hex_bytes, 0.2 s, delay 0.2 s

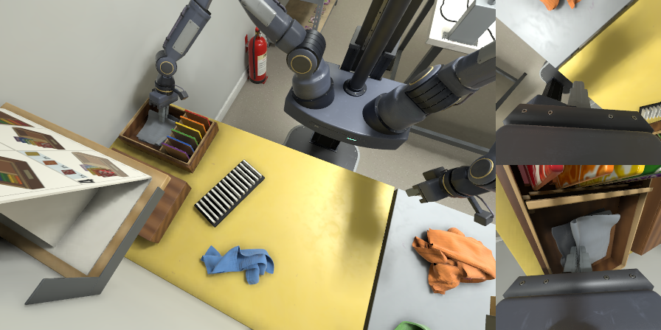R -372 757 561, -31 87 -38, -37 -48 -79, 5. L 446 657 208, -12 98 17, -94 -6 -34, 0. Base. Camera 801, -4 91 42, 100 4 0

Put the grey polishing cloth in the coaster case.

800800800800800800DB5800800800800800800FFF800800800
